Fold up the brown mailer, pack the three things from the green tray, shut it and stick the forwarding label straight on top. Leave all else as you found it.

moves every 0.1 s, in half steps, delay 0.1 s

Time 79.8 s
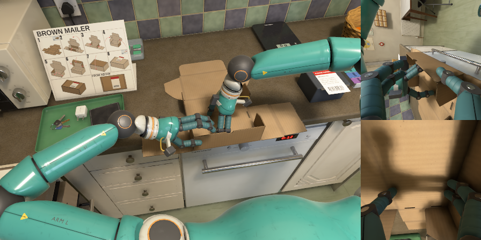C552 R517658370474596494517498401094t500444645i512560646m488551647e603585357 L506640344589545513455589496070t500543646i512456646m488456646e404608281

Rt500537495i500470500m500478498 L453506479517524515500t500519498i500491500
R502506500t500529494i500470498m500483497 L456492497519528519500t500507499
R502480506t500520494i500462495m500483496 L463478512519528519500t500498500
R504452506498504502500t500505499i500478496m500493498 L469468520519528517500t500495501
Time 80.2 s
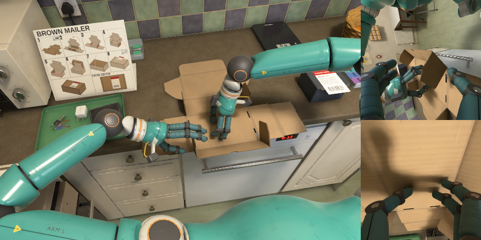C552 R517658370476597492517496402031t500482641i512534646m488526644e603585357 L496640341584554503446583516101t500563645i512445647m488445646e404606279

R512434501494510504500t500477506i500509502m500515503 L473462522519528517500t500496501e506496540
R520432503488514505500t500471506i500521503m500522503 L477462521519528517500
R516456505488512505500t500477504 L487478515511518511500t500499500
Rm500508500 L496496506
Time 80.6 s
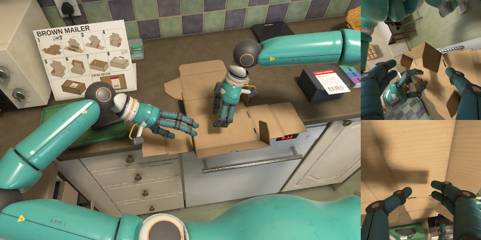C552 R520644371472595489509491401055t500464645i512535646m488536646e608582355 L490632345577564495443572539096t500558646i512444647m488444646e405606287

R500500500i500503500
hold
hold
R512476501492508502500 L496488506506508506500
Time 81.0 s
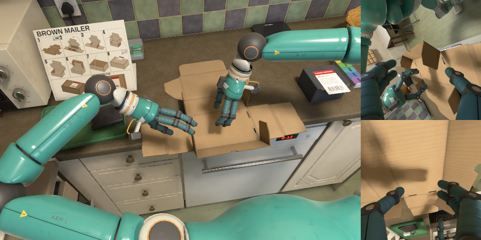C552 R521644370471595488508490401065t500458646i512541646m488540646e608582355 L490632345576564495442572539096t500557646i512444647m488444646e405606287

R526454504486516507500 L491476513513516511500
R540446504481522509500 L497474518517522515500
R550452501477526509500 L507480524519526517500
R560464496477528509500 L522488527519528519500
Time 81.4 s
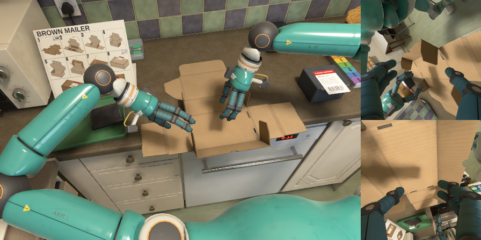C552 R527634371464591481496478402065t500458646i512541646m488540646e619582352 L489627348569572492442561554096t500557646i512444647m488444646e408605296

R570478492475528510500 L534496528519528519500
R580490489475528510500 L542500528519528517500
R583500487477528509500 L546504527519528517500
R585504485477528509500e587526455 L548506527519526519500
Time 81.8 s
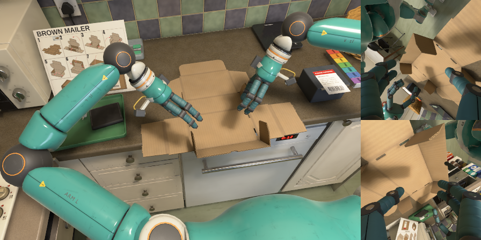C552 R543630369452584474478460411065t500458646i512541646m488540646e638586345 L496627355557582490449545574096t500557646i512444647m488444646e416604312

R585504485475526512500e585528447 L550506529519526517500
R585504485475526512500e579530443 L550504527519528517500
R585506485477526509500 L548506527519528517500
R585504485477526509500 L548506527521526517500
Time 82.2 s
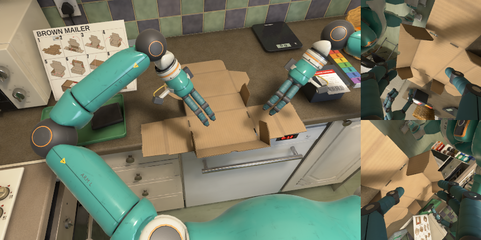C552 R562630365439574471465442426065t500458646i512541646m488540646e657593332 L507628361543590492462527589096t500557646i512444647m488444646e427602325

R583504485475526510500 L546508525521526517500
R583504485475528510500 L544512525519526517500
R583508485477528509500 L539524522515522515500
R575518488477526509500 L529546516513516511500
